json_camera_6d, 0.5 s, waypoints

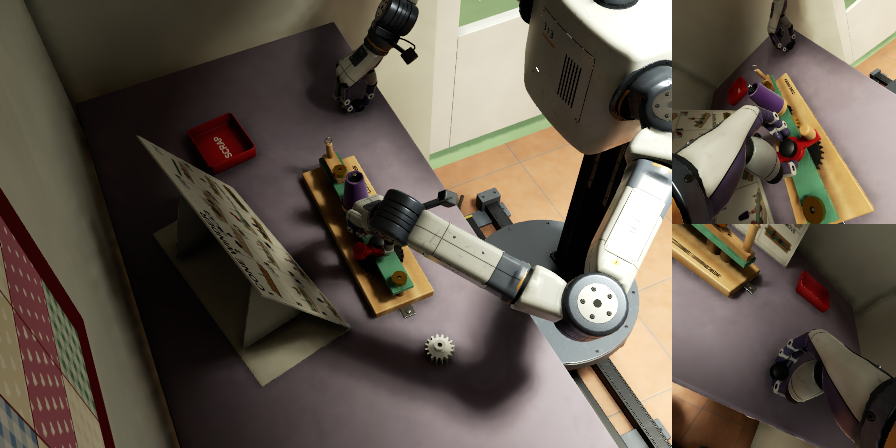R 48 -273 1757, 6 60 80, -92 34 -19, 21, tips 15 28 124, 25 64 126, 6 63 124, -10 43 56, -22 42 50. L 81 28 1444, 6 60 79, 39 72 -58, 40, tips 15 -19 124, 23 -74 125, 6 -74 126, -10 -40 66, -21 -40 60. Base. Camera 1252, -6 -60 -80
{"right": {"position": [0.048, -0.273, 1.757], "rotation": [0.386, 0.721, -0.575, -0.920, 0.343, -0.188], "gripper": 0.021, "thumb": [0.015, 0.028, 0.124], "index": [0.025, 0.064, 0.126], "middle": [0.006, 0.063, 0.124], "ring": [-0.010, 0.043, 0.056], "little": [-0.022, 0.042, 0.050]}, "left": {"position": [0.081, 0.028, 1.444], "rotation": [0.921, -0.341, 0.190, 0.386, 0.720, -0.576], "gripper": 0.040, "thumb": [0.015, -0.019, 0.124], "index": [0.023, -0.074, 0.125], "middle": [0.006, -0.074, 0.126], "ring": [-0.010, -0.040, 0.066], "little": [-0.021, -0.040, 0.060]}, "base": [0.000, 0.000, 0.000]}

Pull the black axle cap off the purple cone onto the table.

{"right": {"position": [0.049, -0.272, 1.758], "rotation": [0.385, 0.721, -0.575, -0.921, 0.344, -0.185], "gripper": 0.026, "thumb": [0.015, 0.024, 0.124], "index": [0.024, 0.068, 0.126], "middle": [0.006, 0.067, 0.125], "ring": [-0.010, 0.043, 0.056], "little": [-0.022, 0.042, 0.050]}, "left": {"position": [0.081, 0.027, 1.444], "rotation": [0.921, -0.341, 0.190, 0.386, 0.720, -0.576], "gripper": 0.027, "thumb": [0.015, -0.025, 0.124], "index": [0.023, -0.067, 0.125], "middle": [0.006, -0.066, 0.125], "ring": [-0.010, -0.041, 0.066], "little": [-0.021, -0.040, 0.060]}, "base": [0.000, 0.000, 0.000]}
